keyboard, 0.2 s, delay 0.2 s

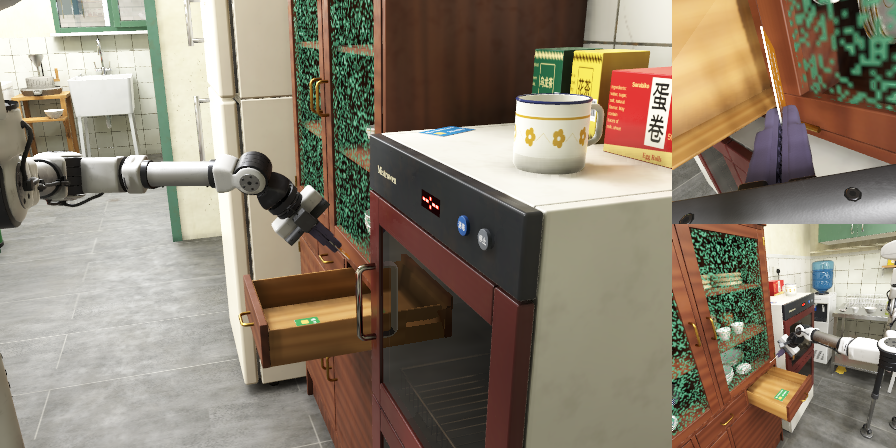R -17 426 1146, 66 73 18, 70 -69 20, 1. Camera 641, -1 32 95, 100 3 0

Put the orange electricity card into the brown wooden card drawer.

> d8 f46 w7 j1 z3
